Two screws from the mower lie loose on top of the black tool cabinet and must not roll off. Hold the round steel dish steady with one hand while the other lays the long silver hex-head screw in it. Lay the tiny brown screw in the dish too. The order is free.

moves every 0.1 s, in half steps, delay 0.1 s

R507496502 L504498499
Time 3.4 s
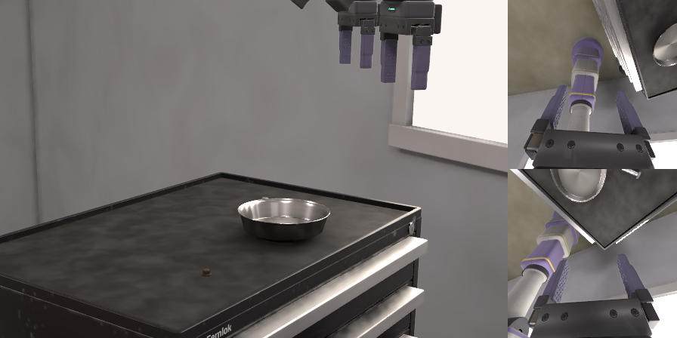C513 R543529583500600500468500595068e585462616 L549527503500600500467500595068e585481460

hold
R505500502498502501500
R500504504497506503500
R494508507495510504500
R491514504493512505500e509534501
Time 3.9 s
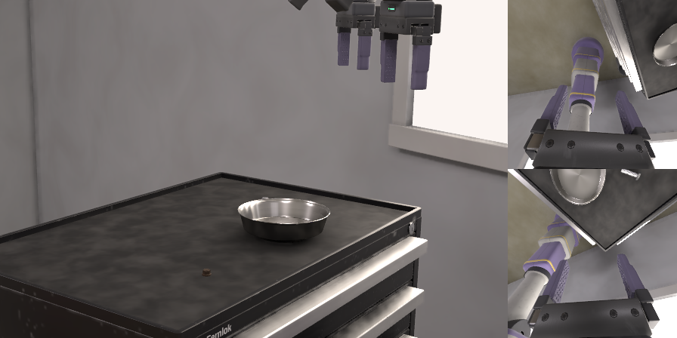C513 R541530583498600497472502596068e585464616 L549527503500600500468500595068e585481460

R485520499491514504500e503544497
R479524491489514504500e499550492
R475528475487510505500e492558484
R470532460487506505500e482562475
R462530446487502505500e471560464
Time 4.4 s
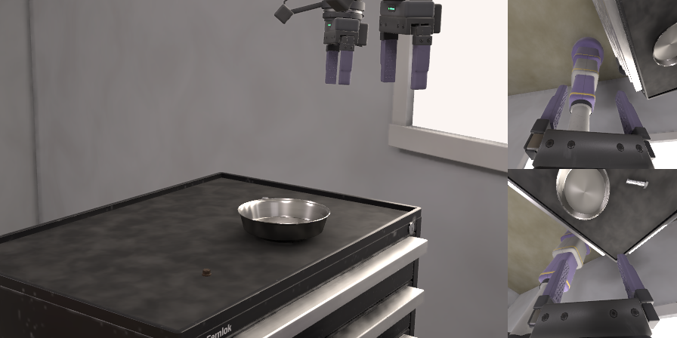C513 R534538579494599486482512598068e584477613 L549527504500600500468500595068e585481460

R456524431490498506500e459550456
R454516419492494507500e449540447
R449504413495488508500e445530440
R446492411498484511500e441516437
R448482415504482516500e443502436
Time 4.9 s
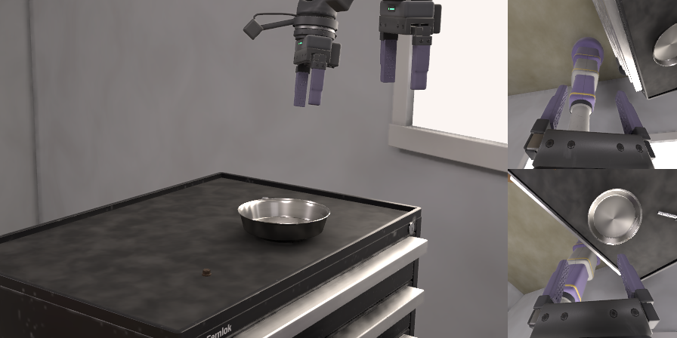C513 R519542557489597479473517595068e570487599 L549527503500600500468500595068e585481460

R451472423506482517500e445492435
R454466432508484516500e450484438
R459464445509486518500e461480449
R468464457508488516500e467478455
R477470468507490512500e475480463
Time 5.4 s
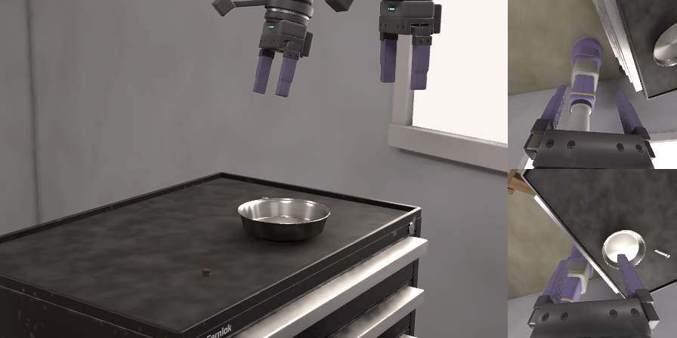C513 R506534540478596485458504590068e559482585 L549527503500600500468500595068e585481460

R486478480505494509500
R494488490
R500494496501500502500
hold
hold
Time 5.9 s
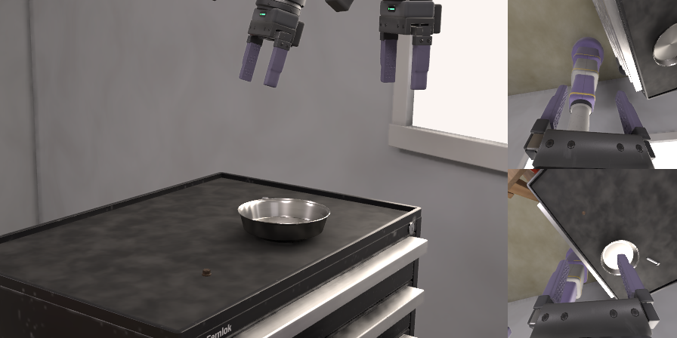C513 R503531537474596487455500589068e557480582 L549527504500600500468500595068e585481460

hold
hold
R508498499
R510496498
hold
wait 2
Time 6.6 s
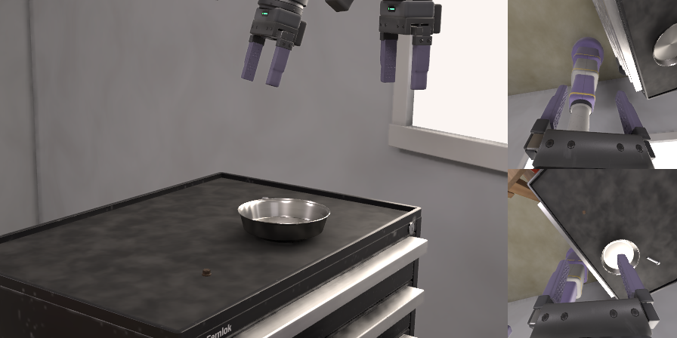C513 R504531537474596487455500589068e557480582 L549527503500600500468500595068e585481460

R506500498 L504502499
R506508498e499514492 L506508498e500516504
R506518498e499530492 L506518498e502532506
R504526499e500542489 L504528499e500544506
R504536499e500552489 L504536499e501550508
R504546500e502556489 L504546499e503556507
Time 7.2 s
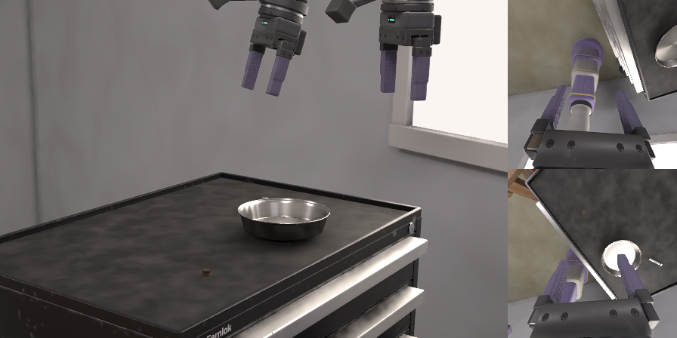C513 R504537537474596487455500589068e558489582 L549533503500600500468500595068e586490461

R504550499e502554489 L504550499e503556507
R504546499e500552489 L506548498e502552506
R506540500e499550492 L506542498e500548504
R506540498e499548492 L504542499e500548506
R504538499e498546490 L504538499e500546506
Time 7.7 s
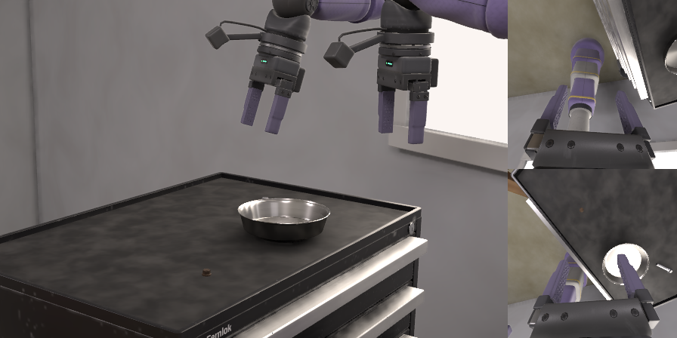C513 R504550537474596487455500589068e559504581 L549546503500600500468500595068e587505462

R504534499e499544492 L504534499e498542505
R504536499e499544492 L504536499e498544505
R504540499e499546492 L504540499e500546504
R504540500e499546492 L504542500e500546504
R506540500e499546492 L504540500e500546504
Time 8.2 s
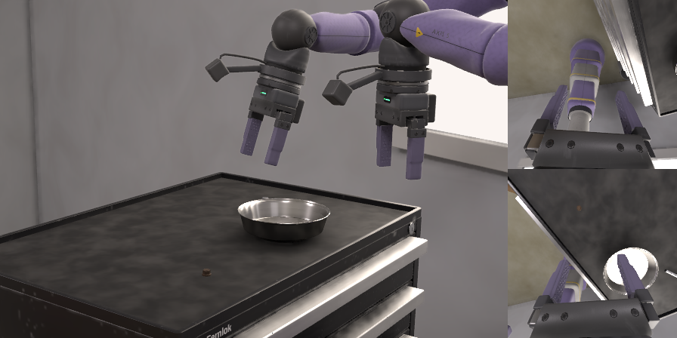C513 R504561537474596487455500589068e559517581 L549558503500600500467500595068e587518463

R506538498e499546492 L504538499e500546504
R504536499e496544491 L504538499e500544504
R504534499e497542493 L504536499e498542505
R504536499e497544493 L504536499e500544504
R504538499e499546492 L504538499e500546504
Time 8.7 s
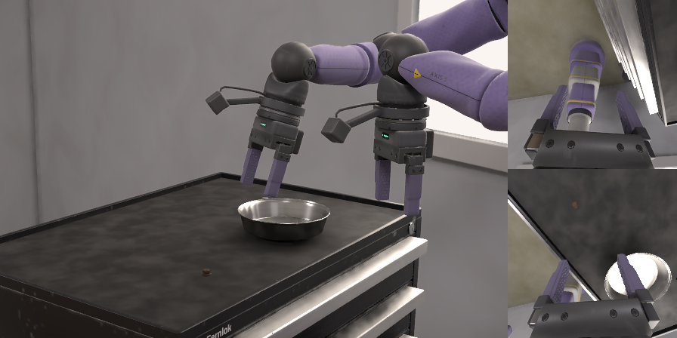C513 R504572537474596487455500589068e559529580 L549569503500600500468500595068e587531463

R504538499e499548492 L504540499e500546504
R504536499e499548492 L504538499e498546505
R504530500e497546493 L504530499e498546505
R504520500e497534493 L504518499e498536507
R504508499e499518492 L504508499e498520507
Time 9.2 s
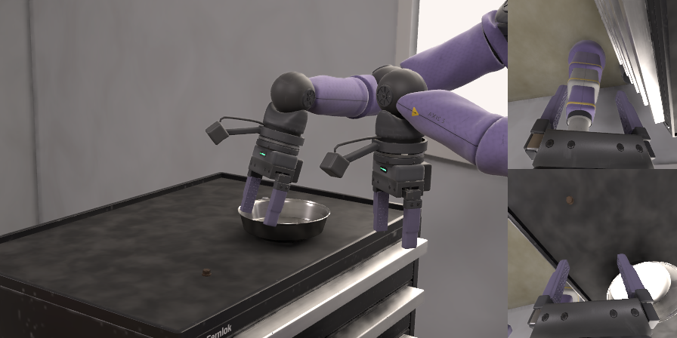C513 R504582537474596487455500589068e559541580 L549579503500600500468500595068e587544464

Re498506490 L504502499
hold
hold
hold
hold
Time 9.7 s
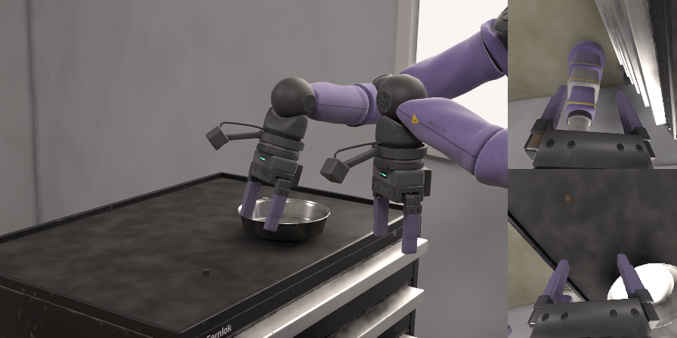C513 R504583537474596487455500589068e560542580 L549579503500600500468500595068e588545465

hold
Re496506495 L504498499e496504501
R504496499e494510496 Le494510502
Re492512497 Le492512501
Re492514497 Le490512502
Re492518497 Le490516502
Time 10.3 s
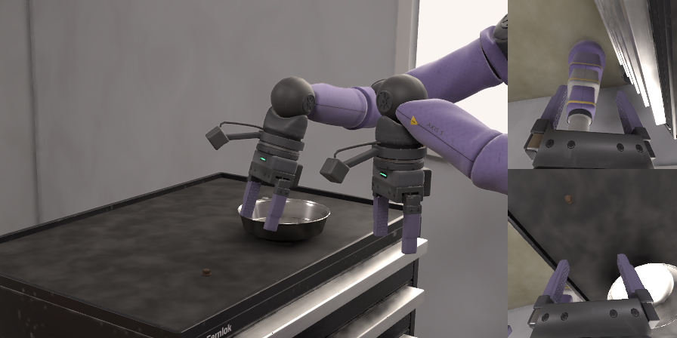C513 R504583537474596487455500589068e559545580 L549579503500600500468500595068e586548465

Re490522497 L504498499e488518502
Re490524495 Le485518501
Re490524495 Le484514498
Re488524496 Le483508494
Re487526494 Le481504490
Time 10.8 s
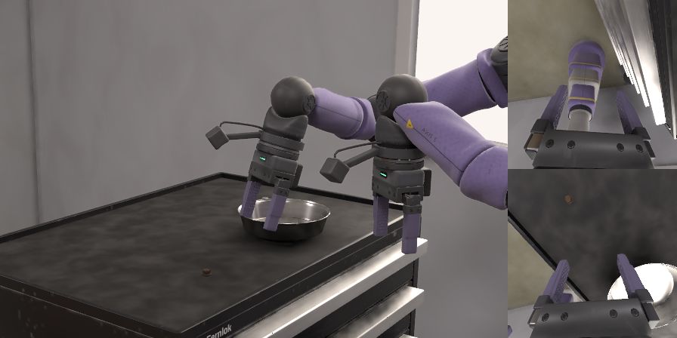C513 R504583537474596487455500589068e556552581 L549579503500600500467500595068e583552464

Re487526494 Le481502490
Re488526492 L504498499e484502491
Re488526492 Le487502494
Re488524492 Le487502494
Re488522492 Le488504496
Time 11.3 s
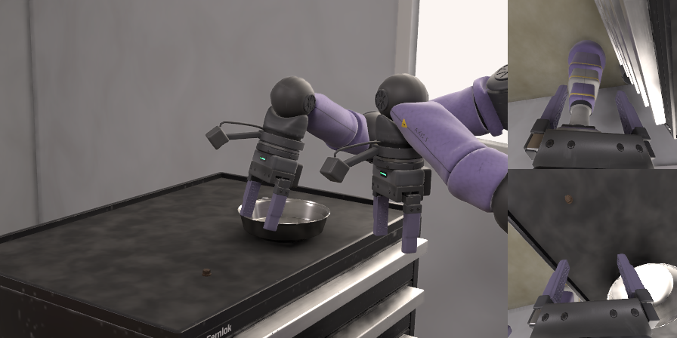C513 R504583537474596487455500589068e553559580 L549579503500600500468500595068e579553461

Re488520492 Le490504497
Re490518491 L504500499e492504497
R504500500e490516491 Le493504498
Re493514492 Le496502500
Re493512492 Le496502500
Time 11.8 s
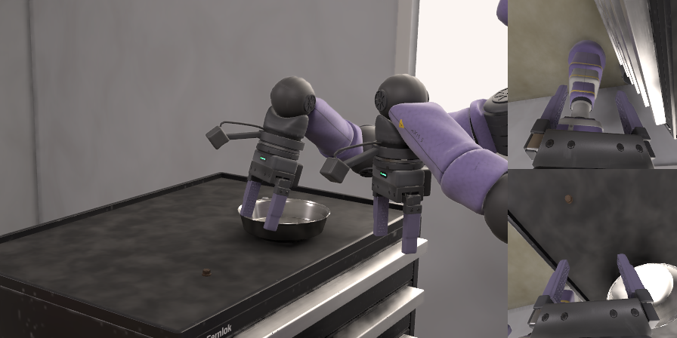C513 R504583537474596487455500589068e551564579 L549579503500600500467500595068e577554460

R504500499 L504502499
hold
hold
hold
R500500496501500502460
R487500484501496502460
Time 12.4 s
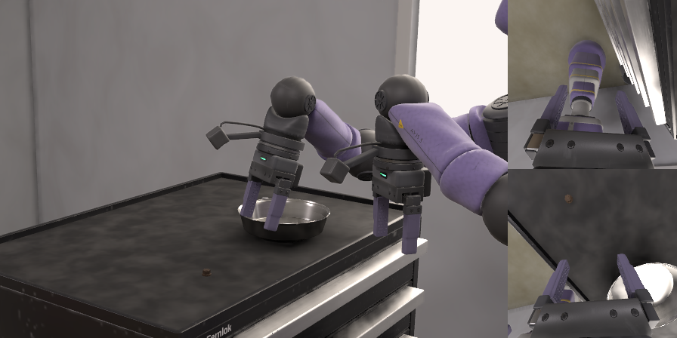C513 R504583537474596487455500589068e550565579 L549579503500600500468500595068e576555460

R473500468499492503462e483482468
R457498450497486503500e481474452
R445498442496482506500
R445508442497480508500
R455520449497482508500 L504500500
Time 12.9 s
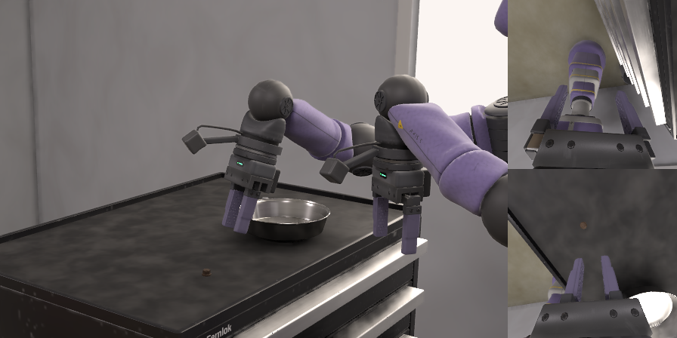C513 R492584526473595482445501583024e546559565 L549579503500600500468500595068e576555460

R473528468498486507500
R490530485498492505500
R500518494
hold
hold
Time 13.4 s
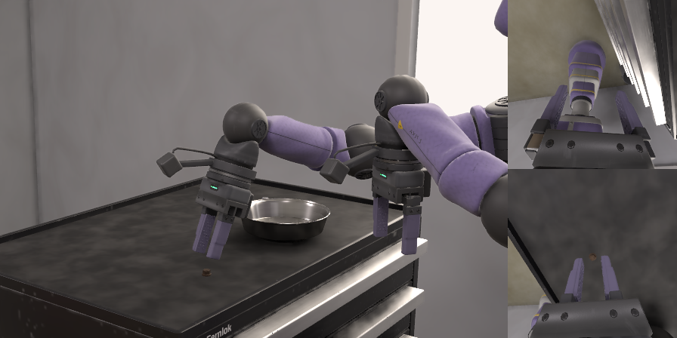C513 R486590519472593478438500578024e546559559 L549579503500600500468500595068e576555460

hold
R504516499
R504530499500498500500
R506528498
R506518498
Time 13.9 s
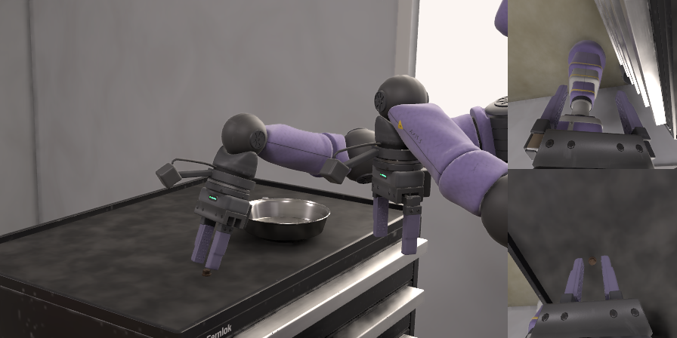C513 R486595519472593477437500578024e547562559 L549579503500600500468500595068e576555460

R506508498
hold
hold
R504498500500500500476
hold
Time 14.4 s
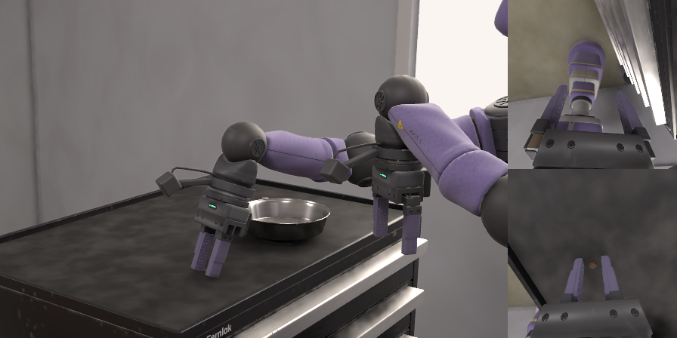C513 R486596519472593477437500578024e547562559 L549579503500600500468500595068e576555460

R506498500
hold
hold
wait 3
R507476502
R511452506500496500500
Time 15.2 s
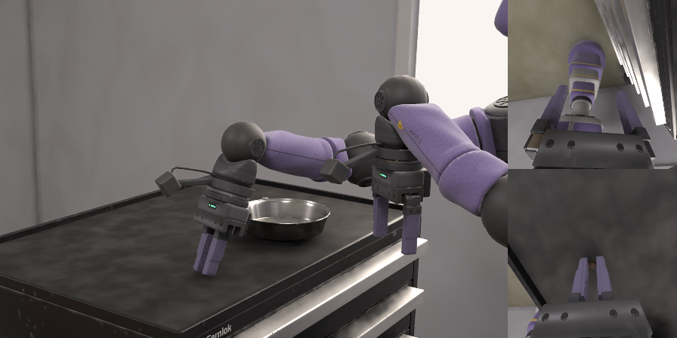C513 R486596519472593477437500578011e546561559 L549579503500600500468500595068e576555460

R519438521500486500500
R528436539500474500500
R537448557500466500500
R546466570500464500500
R549480577502464499500
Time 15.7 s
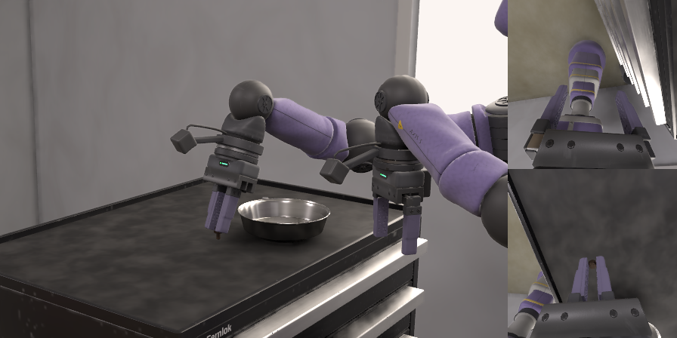C513 R492581529477593472422500563011e547559573 L549579503500600500468500595068e576555460

R550490579502464499500
R550496579499464498500
R549498577499464498500
R549502576502464499500
R544506569502468499500
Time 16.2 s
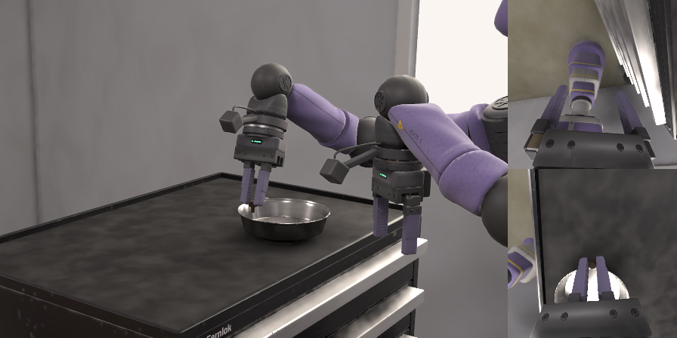C513 R504579551488593466406499533011e556561592 L549579503500600500468500595068e576555460

R534514549500478500500
R522520528500488500500
R511514513
hold
hold
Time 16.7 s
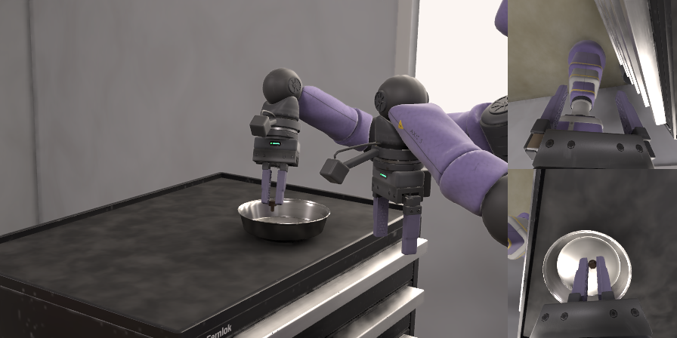C513 R510582561493593465402499519011e561562598 L549579503500600500468500595068e576555460

hold
R504516499
R504532499
R504536500
R504532500500500500500
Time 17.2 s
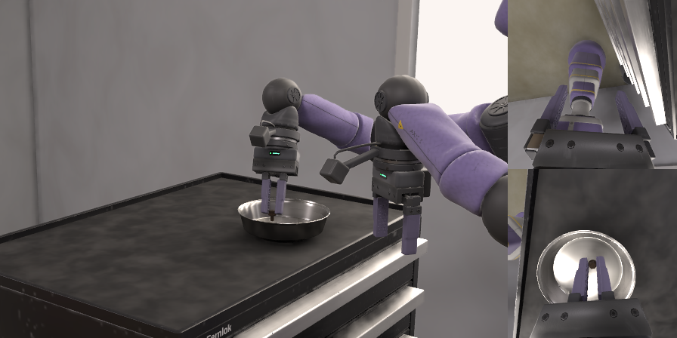C513 R510588561493593465402500519011e562564599 L549579503500600500468500595068e576555460

R504524499
R504516499
R504508499
hold
hold
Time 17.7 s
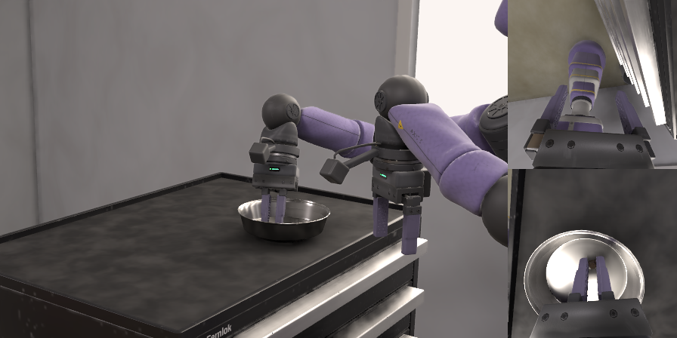C513 R510593561493593465402500519011e563565600 L549579503500600500468500595068e576555460

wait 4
R502498499
hold
hold
L504498499
R504498499500500500510
hold
hold
hold
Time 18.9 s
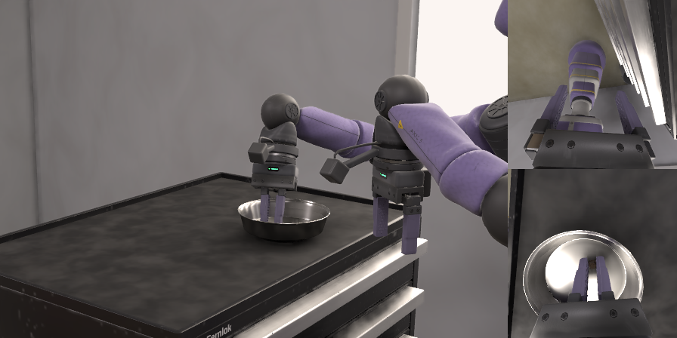C513 R510593561493593465402500519021e563565599 L549579503500600500468500595068e576555460

R504496500 L501498502501500502460
R506482500 L491498516503502507460e497490508
R504464500500500500507 L483500534505506513460e494480513
R503450507502498499500 L476498544506508521500e494470513
R503446520506498500500 L469498548509510529500e494470513
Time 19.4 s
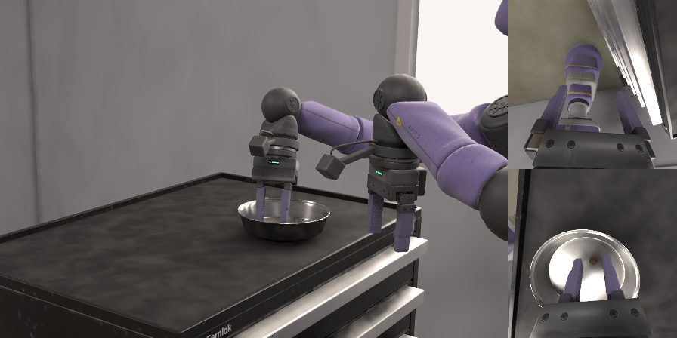C513 R510587562493593465402500519028e561563599 L546579509493600502470496595068e575551462

R503454542508498499500e491470499 L468498551512512530462e494484517
R501468564510496498500e498466507 L469496553512512532500
R500486577512494498500 L469494553510512532500
R499498582513494499500 L469496553510512531500
R499502582513496499500 L469496553512512532500
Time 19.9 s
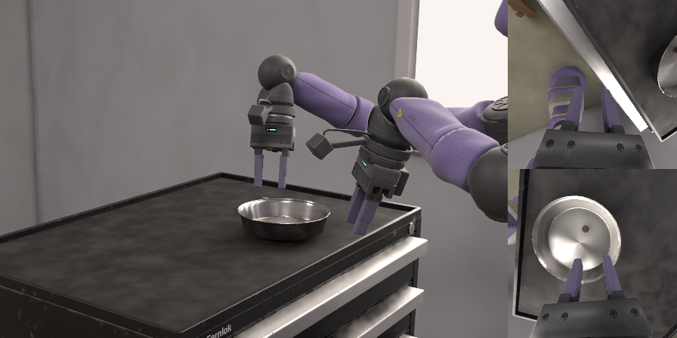C513 R509579578496596473401500515028e562556601 L536579523466593513485481597026e573549468

R499504582512496498500 L471494552512512532500
R501506579512496498500 L470494550510512532500
R501508575511496500500 L468496551510512532500
R503514563511496500500 L471496552512512530500
R503520546511496500500 L472498549511512528500
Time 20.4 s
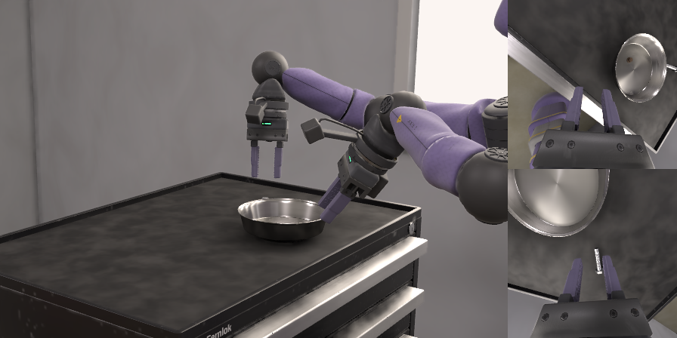C513 R508581600498598482401500511028e562553601 L526578538443578527503469595026e572553474

R502524527 L476506537509508522500
R504522511 L483514524506506515500
R505512502 L494508511
hold
L504498499501500502500
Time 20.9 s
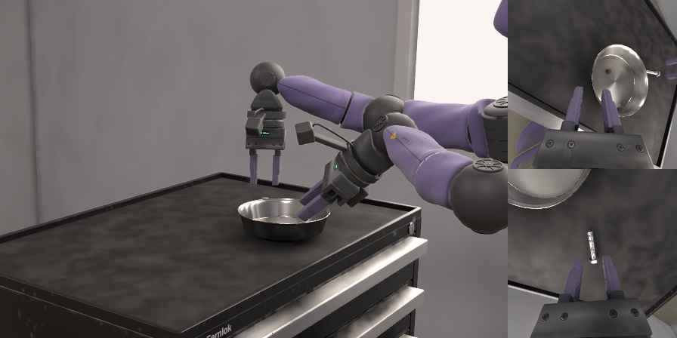C513 R507586606499599486400500510028e562553601 L521580546435568534513466593026e572556478

hold
hold
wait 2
R507500495 L506498498
R508500493 L507498497
hold
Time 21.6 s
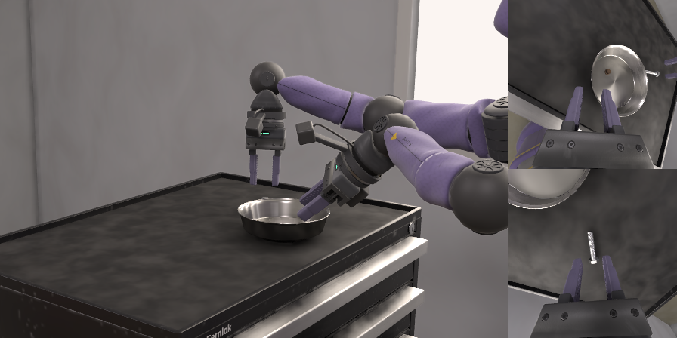C513 R507586606499599486401500510028e562554602 L521580546435567534513466593026e572556477

hold
L503498497
hold
R506504498 L498502501
R507516497 L488514507
R507526497 L481524512e499502524
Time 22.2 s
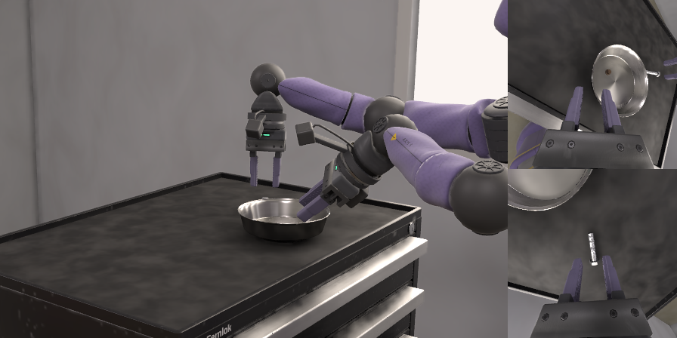C513 R508587605499599486400500510028e563554602 L520582547435567534513466593026e572557479

R506530498 L476528511e499504526
R505530496 L475526512e501510530
R507524495 L476524511e502516533
R507518495 L484520508e503514529
R505512496 L491514505e500506523
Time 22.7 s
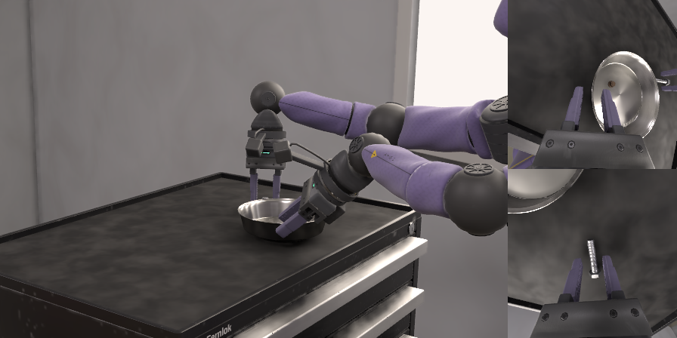C513 R508595605499599486401500510028e564557603 L512589551435567534513466593026e572559485

R505508496 L494508502
hold
hold
R507498497500500500472 L506498498500498500474
hold
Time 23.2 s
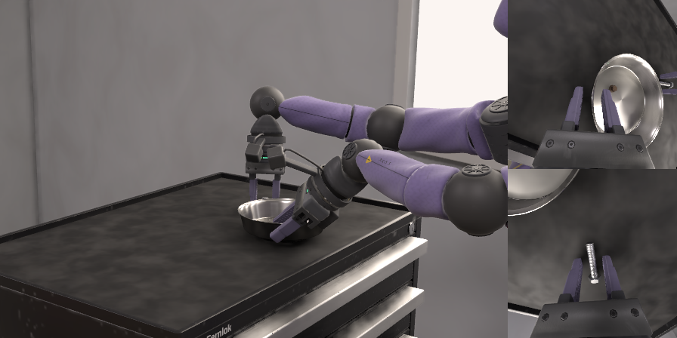C513 R508596605499599486400500510024e564558603 L511590551434567534513466593026e572559487

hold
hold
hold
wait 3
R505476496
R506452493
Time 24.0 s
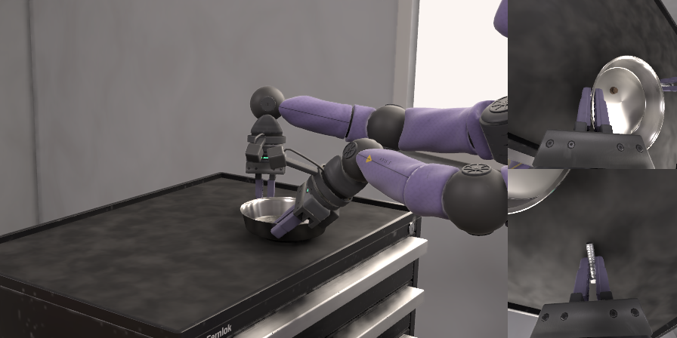C513 R508596605499599486400500510008e564557603 L511590551434568534512466593005e572559487

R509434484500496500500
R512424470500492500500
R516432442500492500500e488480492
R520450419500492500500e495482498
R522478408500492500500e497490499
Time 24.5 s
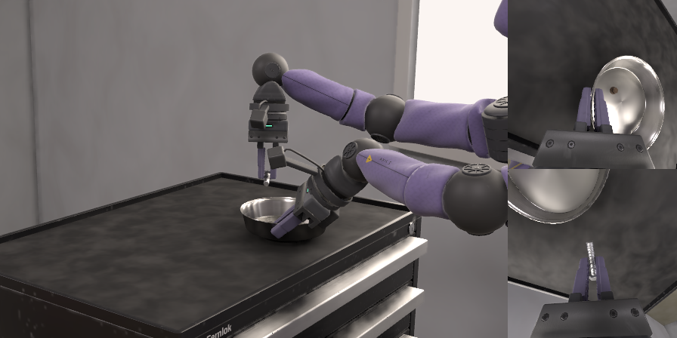C513 R509578596499599487400500505006e563552602 L511590551434568534512466593005e572559487

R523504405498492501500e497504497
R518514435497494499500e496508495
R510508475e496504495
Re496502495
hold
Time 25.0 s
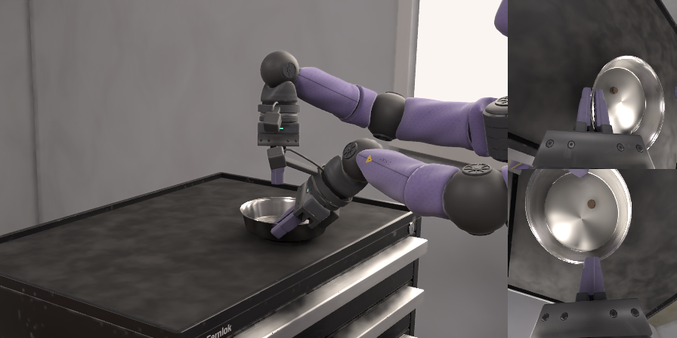C513 R512579580500599487400500500000e563552602 L511590551435568534512466593005e572559487

hold
R500502500498514501526 L508490486
R496506501496528501500 L509484473
R496506501497534503500 L509486462
R496504501497536503500 L511496457
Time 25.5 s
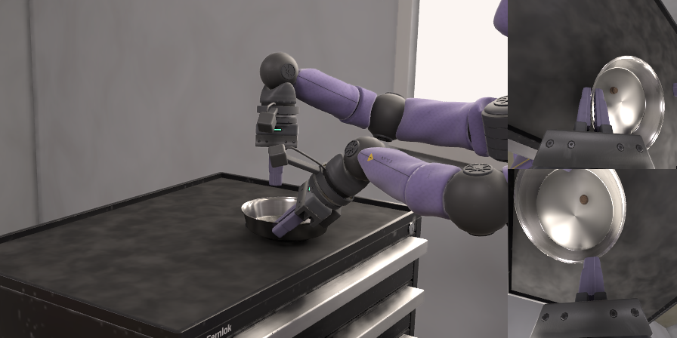C513 R511580581498599485401500514012e564553603 L512589547434568533513466593005e572559481

R496504501494536502500 L511506468
R496506501494534502500 L507510484
R496508501497534503500 L504506494
R496508501497536503500
R496508501494536502500
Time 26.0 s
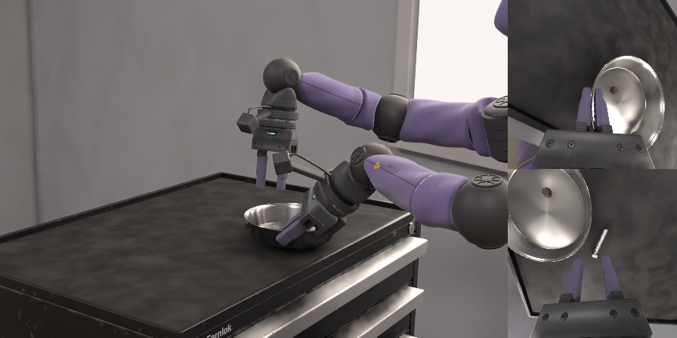C513 R509582581489598483411498546026e566554605 L513590542435568534513466593005e573560477

R498506501494534502500
R498506501497534503500
R497508499497536503500
R499510498494534502500
R500508500494530502500
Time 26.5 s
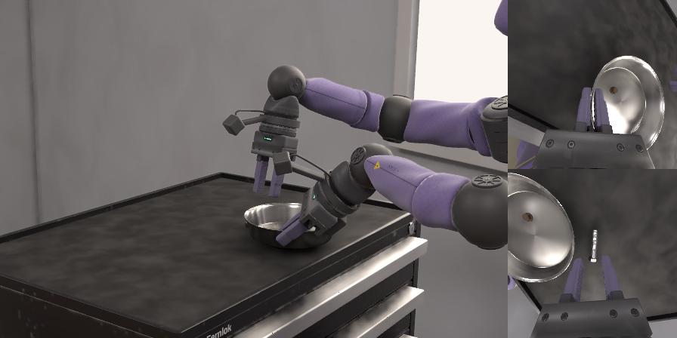C513 R507585582482597484432499574026e568554607 L513590542435568534512465593005e573560477

R502504499499518503500
hold
R504498499500500500500
hold
R503500497
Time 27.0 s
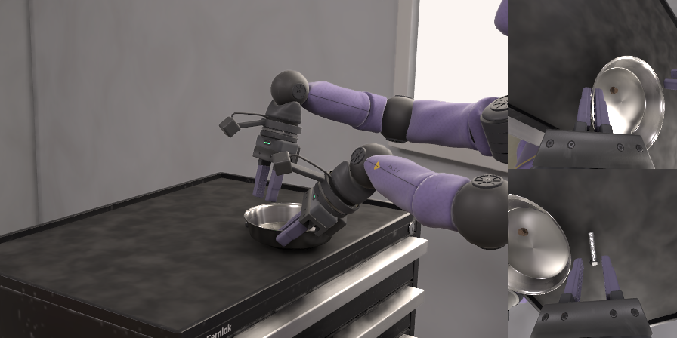C513 R507586582479597485441500581026e569554607 L513590542435568534512465593005e573560477

R500516496
R498530494
R498536494
R499534496
R501526497
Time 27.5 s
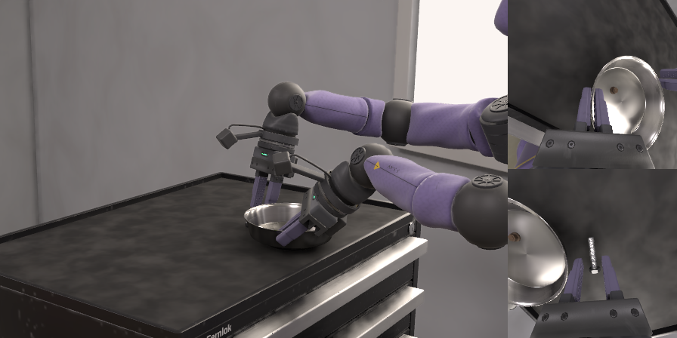C513 R506593581479597485441500581026e568556607 L513590542435568534512465593005e573560477

R501516497
R501506497
hold
hold
R504498499500500500474
hold
